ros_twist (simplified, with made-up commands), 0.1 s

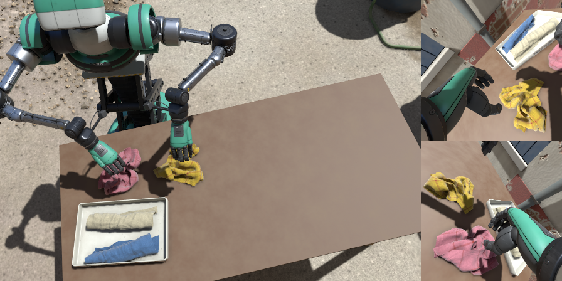R 503 57 926, 4 3 -100, 67 74 5, 32, tips 15 23 124, 21 70 125, 4 70 125, -13 71 122, -28 73 109. L 494 315 1001, 0 0 -100, -100 6 0, 56, tips 15 -11 124, 21 -83 125, 4 -82 125, -13 -83 121, -27 -82 111. Base. Camera 1007 488 2154, -42 -5 -91, 4 100 -7

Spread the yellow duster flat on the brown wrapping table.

right_twist: {linear: {x: -0.001, y: 0.180, z: -0.070}, angular: {x: -0.03, y: 0.12, z: 0.50}}
right_gripper: {position: 0.032}
right_thumb: {thumb_x: 0.000, thumb_y: 0.000, thumb_z: 0.000}
right_index: {index_x: 0.000, index_y: 0.000, index_z: 0.000}
right_middle: {middle_x: 0.000, middle_y: 0.000, middle_z: 0.000}
right_ring: {ring_x: 0.000, ring_y: 0.000, ring_z: 0.000}
right_little: {little_x: 0.000, little_y: 0.000, little_z: 0.000}
left_twist: {linear: {x: 0.000, y: 0.000, z: 0.000}, angular: {x: 0.00, y: 0.00, z: 0.00}}
left_gripper: {position: 0.056}
left_thumb: {thumb_x: 0.000, thumb_y: 0.000, thumb_z: 0.000}
left_index: {index_x: 0.000, index_y: 0.000, index_z: 0.000}
left_middle: {middle_x: 0.000, middle_y: 0.000, middle_z: 0.000}
left_ring: {ring_x: 0.000, ring_y: 0.000, ring_z: 0.000}
left_little: {little_x: 0.000, little_y: 0.000, little_z: 0.000}
cmd_vel: {linear: {x: 0.000, y: 0.000}, angular: {z: 0.00}}
